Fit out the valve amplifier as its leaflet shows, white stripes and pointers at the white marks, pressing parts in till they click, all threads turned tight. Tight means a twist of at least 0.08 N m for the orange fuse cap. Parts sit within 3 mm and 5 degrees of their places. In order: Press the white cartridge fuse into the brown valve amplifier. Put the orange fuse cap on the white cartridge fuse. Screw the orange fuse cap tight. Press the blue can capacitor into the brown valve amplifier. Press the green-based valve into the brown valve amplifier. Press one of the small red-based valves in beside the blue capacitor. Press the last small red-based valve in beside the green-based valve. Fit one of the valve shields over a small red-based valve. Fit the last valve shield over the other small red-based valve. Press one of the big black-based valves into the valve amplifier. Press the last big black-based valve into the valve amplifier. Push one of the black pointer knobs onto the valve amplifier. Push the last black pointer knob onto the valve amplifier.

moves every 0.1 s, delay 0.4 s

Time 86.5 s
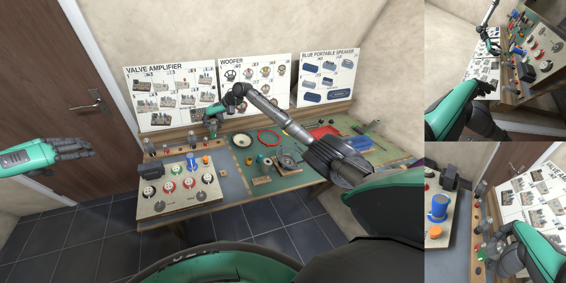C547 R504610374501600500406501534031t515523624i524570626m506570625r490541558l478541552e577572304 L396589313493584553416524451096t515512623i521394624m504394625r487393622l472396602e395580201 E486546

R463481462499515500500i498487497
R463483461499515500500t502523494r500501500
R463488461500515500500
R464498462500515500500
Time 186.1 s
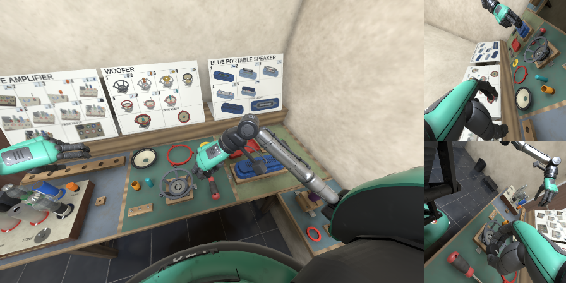C547 R498608311494599516409501459019t515532623i524565625m505566624r490542556l478542551e586592276 L397588314494584554415524453060t515491625i523416625m507416625r490460566l479462559e393578202 E486546

hold
R499499499500499500500
hold
hold
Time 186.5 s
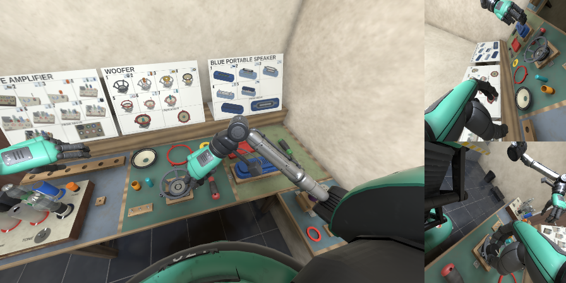C547 R494607306492599514414500449019t515532623i524565625m505566624r490542556l478542551e583593278 L397588314494584554415524453060t515491625i523416625m507416625r490460566l479462559e393578202 E486546

hold
B500503500
B500507500
B500513500
R498500499 B500519500
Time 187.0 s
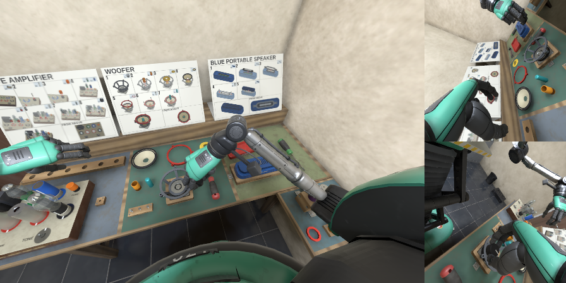C547 R493607305492599514415500447019t515532623i524565625m505566624r490542556l478542551e582593278 L397588314494584554415524453060t515491625i523416625m507416625r490460566l479462559e393578202 E486546

B500525500
B500530500
B500535501
B500539501
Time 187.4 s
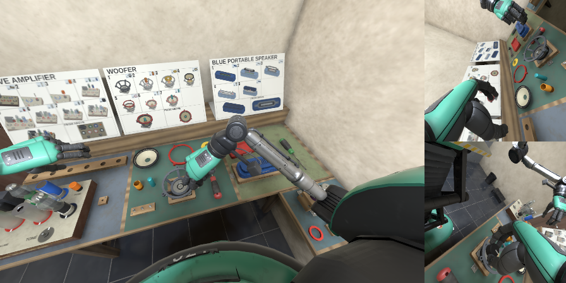C547 R493607305491599514415500447019t515532623i524565625m505566624r490542556l478542551e582593278 L396588314493584554415524453060t515491625i523416625m507416625r490460566l479462559e393578202 E486546

B500543500
B500548500
B500551500
B500554501
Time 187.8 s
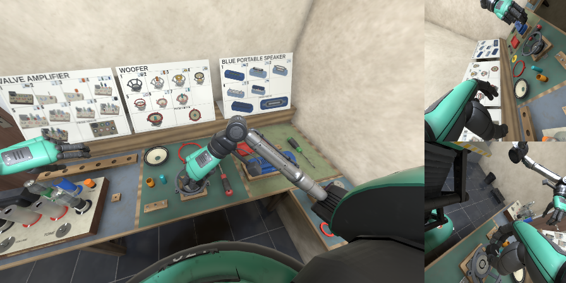C547 R493607305492599514415500447019t515532623i524565625m505566624r490542556l478542551e584593279 L397588314494584554415524453060t515491625i523416625m507416625r490460566l479462559e394578202 E486546

B500556501
Rt502525490i497486496m501487496r500501500 B501558500
B501559500
B500560500
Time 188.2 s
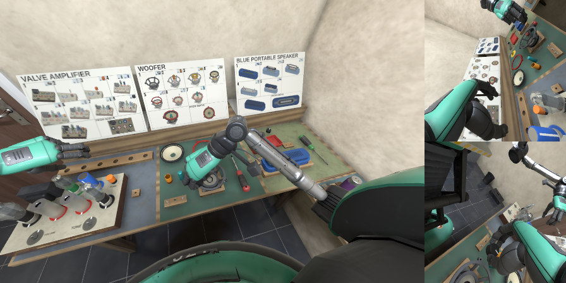C547 R494607305492599514415500447019t515532623i524565625m505566624r490542556l478542551e585593279 L397588314494584554415524453060t515491625i523416625m507416625r490460566l479462559e395578203 E486546

B500561501
B500560501
B500559501
B500557500
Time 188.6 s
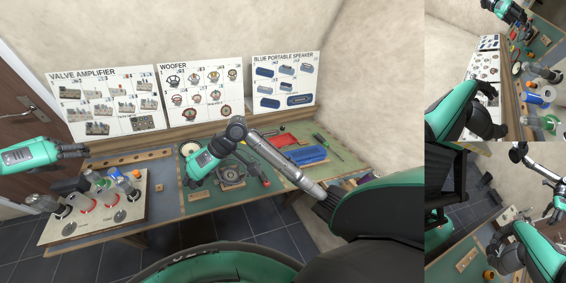C547 R493607305492599514415500447019t515532623i523565625m506567625r490543556l478542550e585593279 L397588314494584554415524453060t515491625i523416625m507416625r490460566l479462559e396578203 E486546

B500555500
B500552500
B500550500
B500546501
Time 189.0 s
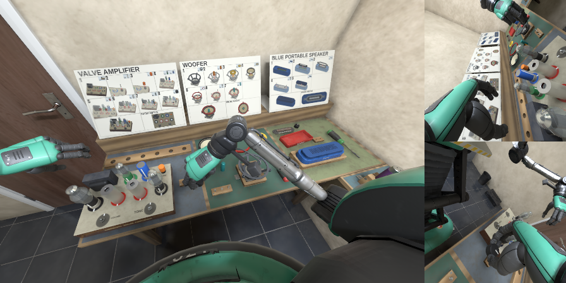C547 R494607305492599514415500447019t515532623i523565625m507567625r490543556l478542550e586593279 L397588314494584554415524453060t515491625i523416625m507416625r490460566l479462559e396578203 E486546

B500542501
B500537500
B500533500
B500528500
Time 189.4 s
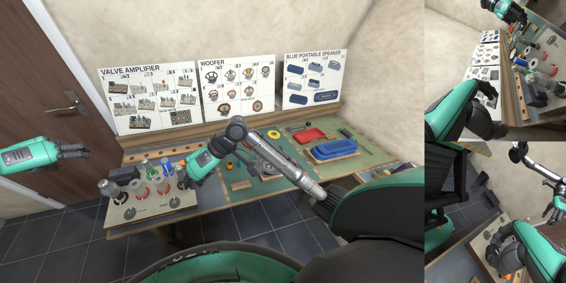C547 R494607305492599514415500447019t515532623i523565625m507567625r490543556l478542550e585593279 L397588314494584554415524453060t515491625i523416625m507416625r490460566l479462559e395578203 E486546

B501522500
B500516500
R502500501 B500511500
hold
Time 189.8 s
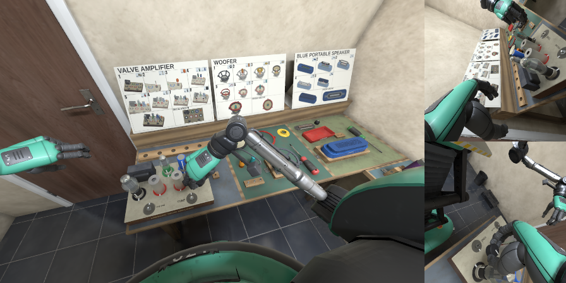C547 R494607305492599514415501447019t515532623i523565625m507567625r490543556l478542550e584593279 L397588314494584554415524453060t515491625i523416625m507416625r490460566l479462559e395578202 E486546

hold
hold
hold
hold
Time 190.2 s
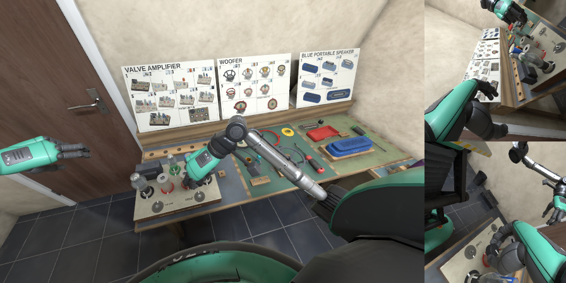C547 R494607305492599514415501447019t515532623i523565625m507567625r490543556l478542550e583593278 L397588314494584554415524453060t515491625i523416625m507416625r490460566l479462559e394578202 E486546

hold
R498507499
R498515498
R497524497
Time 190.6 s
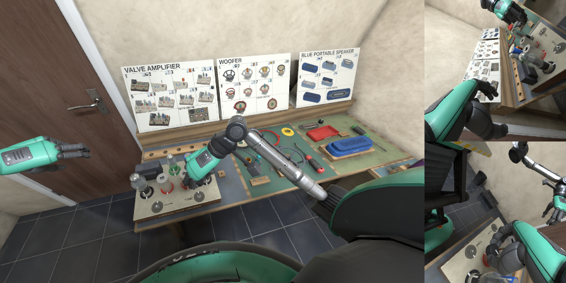C547 R493607305492599514415500447019t515532623i523565625m507567625r490543556l478542550e582593278 L397588314494584554415524453060t515491625i523416625m507416625r490460566l479462559e392578202 E486546

R497530497
R496532497500501500500
R497528498
R498520499t504525490i499487496m499486494
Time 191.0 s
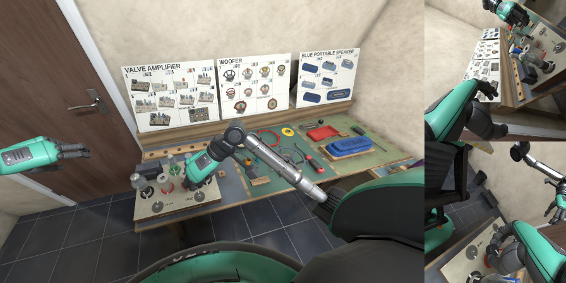C547 R493611305492599514415500447019t515532623i523565625m507567625r490543556l478542550e583593277 L397588314494584554415524453060t515491625i523416625m507416625r490460566l479462559e393578202 E486546

R500513500
R500506499
R500502499
hold
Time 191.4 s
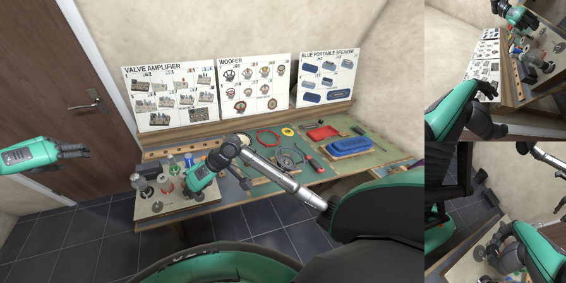C547 R492623304492599514415500448019t515532623i523565625m507567625r490543556l478542550e584595273 L397588314494584554415524453060t515491625i523416625m507416625r490460566l479462559e393578202 E486546

hold
R501499501499499499500
R502500502497498499500
R502504502
R501508501499499499500
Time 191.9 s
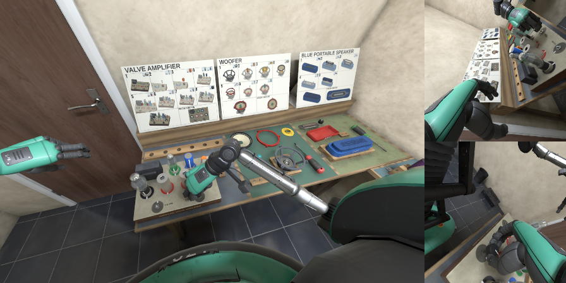C547 R492626304492599514415500448019t515532623i524565625m506566625r490543556l478542550e584595272 L397588314494584554415524453060t515491625i523416625m507416625r490460566l479462559e393578202 E486546

R500508500
R500507500
R500507500
R500507500
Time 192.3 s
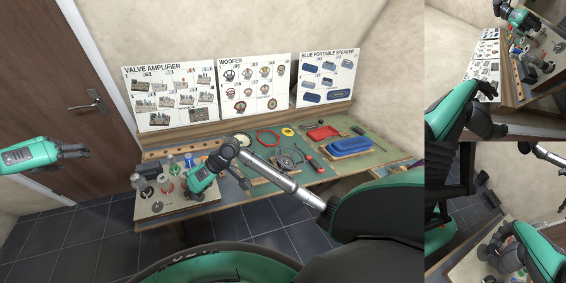C547 R492627304493599511415500447019t516532623i524565625m506566625r490543556l478542550e583595273 L397588314494584554415524453060t515491625i523416625m507416625r490460566l479462559e393578202 E486546

R500505500
hold
hold
hold
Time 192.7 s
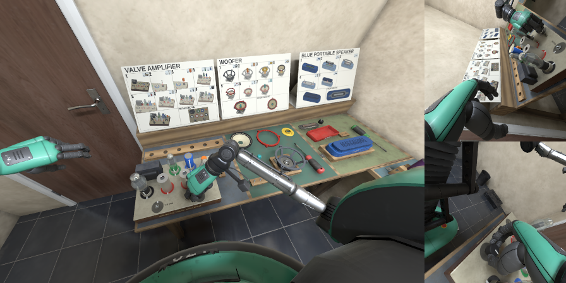C547 R492630304493599511416500446019t516532623i524565625m506566625r490543556l478542550e583595272 L397588314494584554415524453060t515491625i523416625m507416625r490460566l479462559e393578202 E486546

R500500500t503528488i497485495m500486494
R500502500t503529488m500485494
R500505500
R500508500
R500510501500499500500
R500512501
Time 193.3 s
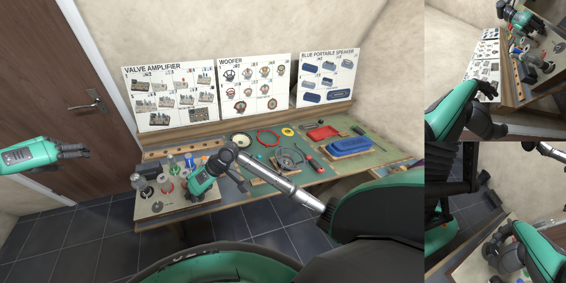C547 R492631304493599511416500446019t516532623i523565625m506566625r490543556l478542550e583595272 L397588314494584554415524453060t515491625i523416625m507416625r490460566l479462559e393578202 E486546

hold
Rt503530487i499486495
hold
hold
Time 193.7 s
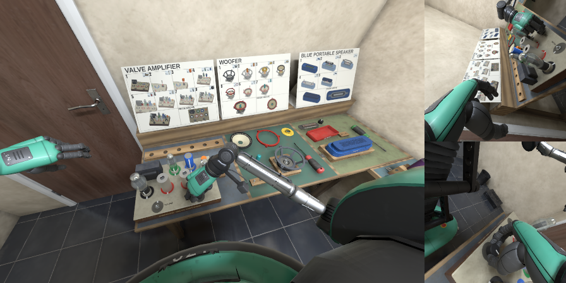C547 R492632304493599512416500446019t516531624i522565625m506566624r490543556l478542550e583595272 L397588314494584554415524453060t515491625i523416625m507416625r490460566l479462559e393578202 E486546

R501504500t501516495i499493499m500493498
R501500500t499500500i499500500m500499500
R501500500t500499500i499501500m500501500
Rt500499500i500501500m500501500
Rt500499500i500502500m500502500
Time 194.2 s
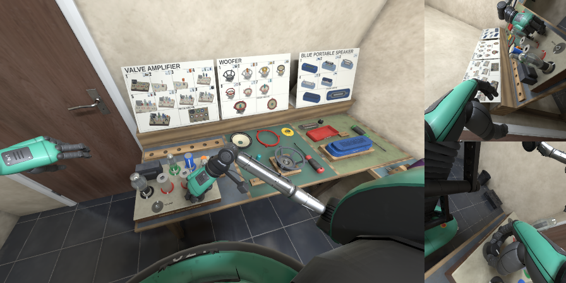C547 R492633304492599512416500445018t516531624i523565624m506565624r490543556l478542550e583595272 L397588314494584554415524453060t515491625i523416625m507416625r490460566l479462559e393578202 E486546

Rt500498500i500502500m500502500
R500500500t500490500i500508500m500508500r500498504l500499503
Rt499491500i500508500m500509500r500499503
Ri500505500m500506500r500498507l501498506
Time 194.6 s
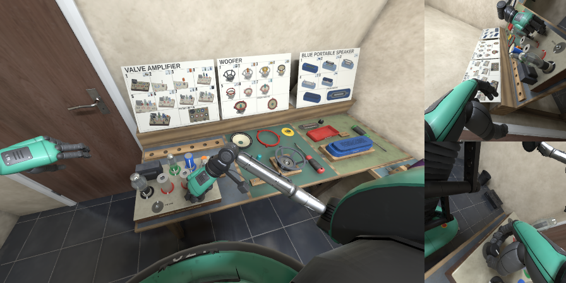C547 R492632304493599511416500445023t516529624i523567625m506567625r490543556l478542550e584595272 L397588314494584554415524453060t515491625i523416625m507416625r490460566l479462559e393578202 E486546

Ri501500500m500500501l500499503
R500495500t500496501i501502501m500501501r500500504
R500488500t500497500r500500502l500500502e498501500
R501479501t500498500m500501500r500500502
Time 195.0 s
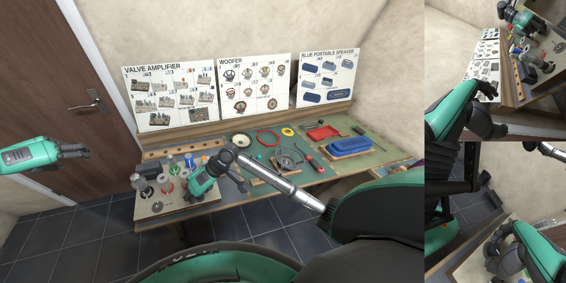C547 R492633304493599511416500445041t515520624i523576625m506577625r490541560l478540554e583595272 L397588314494584554415524453060t515491625i523416625m507416625r490460566l479462559e393578202 E486546

R502470502
R508463504l501500501
R516458508l501500501
R526461514
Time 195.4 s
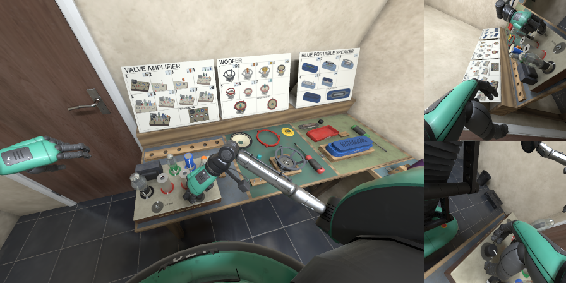C547 R492630304493599511416500445045t515517624i524577626m506577626r490541565l478540557e583595272 L397588314494584554415524453060t515491625i523416625m507416625r490460566l479462559e393578202 E486546

R535469520l500499501
R541481525500503500500
R543491528501507500500e525488492
R543498531503511500500
